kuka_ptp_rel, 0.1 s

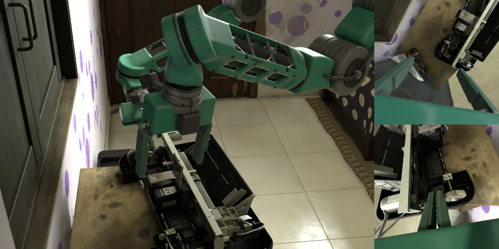R joints 4 -23 47 47 79 -90 103, 400 -82 54, 10 76 -64, 99 -13 0, 4. L joints 9 -3 43 76 130 145 -150, 497 283 288, 10 -11 -99, -99 -6 -10, 104. Torso joints 410. Base. Camera 769 922 794, -37 -77 -53, -90 43 0

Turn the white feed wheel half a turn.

R: PTP_REL {A1 0.08, A2 0.14, A3 0.12, A4 -0.05, A5 0.03, A6 -0.24, A7 0.22}
R: GRIP(7.6)
